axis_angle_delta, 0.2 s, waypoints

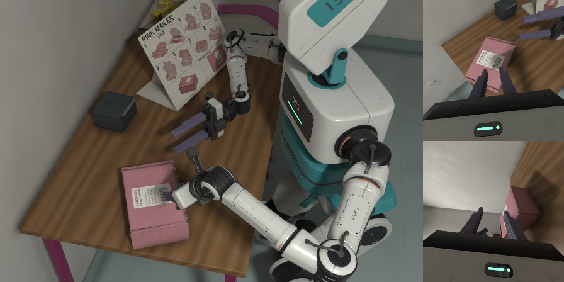R 464 -117 156, 91 41 -6, -6 -1 -100, 60. L 515 88 172, 29 -61 -74, -90 -43 1, 34. Base. Camera 657 975 1247, -19 -69 -70, -96 27 0

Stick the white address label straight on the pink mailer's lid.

right position: 0.0 0.0 0.0; rotation: -0.16 -0.28 -0.95 0.1
left position: -0.4 3.9 1.8; rotation: -0.05 0.04 -1.00 0.5; gripper: 7.0
base: 0.0 0.0 0.0
